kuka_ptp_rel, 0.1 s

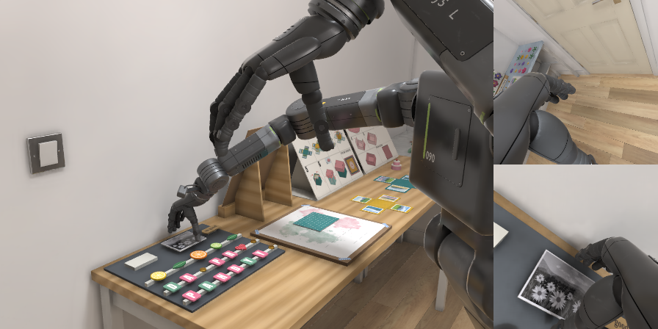R joints 72 50 -105 60 51 -44 80, 575 -489 48, 0 0 -100, 74 -67 0, 94, tips 15 -7 124, 21 102 125, 4 102 125, -13 102 121, -28 101 104. L joints 94 59 -49 113 79 -107 46, 417 284 495, 0 0 -100, -100 0 0, 96, tips 15 12 123, 21 -106 124, 4 -106 125, -13 -107 122, -28 -104 102. Torso joints 386. Base. Camera 486 788 609, -7 -96 -27, -100 7 0

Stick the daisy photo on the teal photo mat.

R: PTP_REL {A1 0.69, A2 -1.46, A3 -1.24, A4 -1.99, A5 2.29, A6 0.91, A7 -1.91}
R: GRIP(93.9)
L: PTP_REL {A1 0.06, A2 -0.09, A3 -0.02, A4 -0.14, A5 -0.03, A6 -0.04, A7 -0.06}
SET_base({forward -3.2, left 1.3, turn_left -0.53})
